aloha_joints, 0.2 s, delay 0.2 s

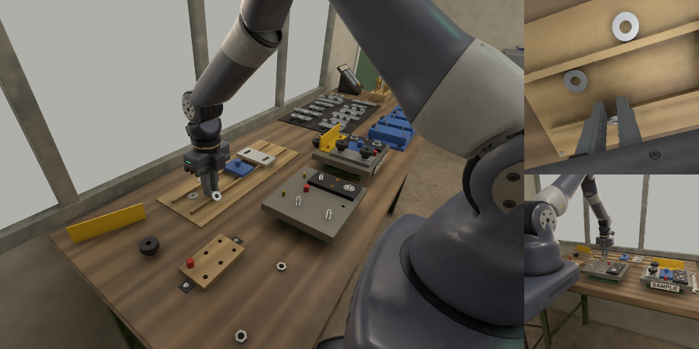R joints 4 62 72 0 46 -3, 587 -37 24, 0 0 -100, -2 -100 0, 14. Torso joints 535. Base. Camera 157 352 438, 48 -69 -54, -81 -58 2
[0.074, 1.077, 1.262, 0.006, 0.802, -0.060, 0.13, 0.535, 0.000, 0.000, 0.000]

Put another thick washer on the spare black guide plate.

[0.076, 1.049, 1.323, 0.006, 0.768, -0.063, 0.13, 0.535, 0.000, 0.000, 0.000]
